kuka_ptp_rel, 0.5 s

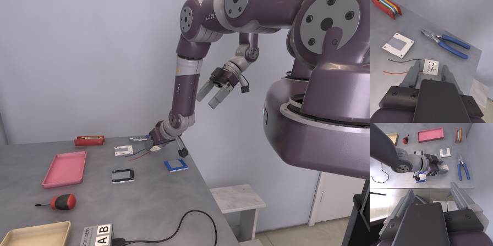R joints 37 23 25 133 -81 -45 -2, 359 -219 196, 50 50 -71, 71 -71 0, 94. L joints -38 73 10 84 8 -36 -2, 526 -148 25, 64 -39 -67, -52 -86 0, 56. Torso joints 876. Camera 137 527 375, 35 -88 -32, -93 -38 1

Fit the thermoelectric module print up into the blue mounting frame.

R: PTP_REL {A1 -0.05, A2 0.03, A3 -0.02, A4 -0.03, A5 0.01, A6 0.01, A7 0.05}
L: PTP_REL {A1 0.00, A2 0.63, A3 -0.06, A4 -0.64, A5 0.04, A6 0.20, A7 -0.05}
L: GRIP(15.7)
